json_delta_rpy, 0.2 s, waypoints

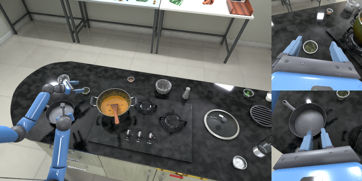R 505 137 966, 35 64 -68, 87 -49 0, 28. L 732 267 955, 85 -26 -47, -29 -96 0, 86. Base. Camera 278 -580 1959, 52 37 -77, 59 -80 1

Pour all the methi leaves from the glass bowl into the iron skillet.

{"right": {"position": {"x": -0.2, "y": 1.5, "z": -0.2}, "rotation": {"roll": -0.1, "pitch": 0.0, "yaw": 0.0}}, "left": {"position": {"x": -0.1, "y": 1.4, "z": -0.3}, "rotation": {"roll": -0.1, "pitch": 0.0, "yaw": 0.0}}, "base": {"forward": 17.3, "left": -27.6, "turn_left": 1.8}}
